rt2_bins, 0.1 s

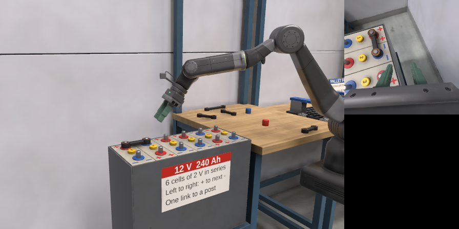R 489 620 958, 15 59 -80, 97 -25 0, 42. Base. Camera -478 1168 1236, 82 -52 -23, -53 -85 0

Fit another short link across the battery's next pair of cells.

0 137 110 128 129 128 120 157 128 128 128
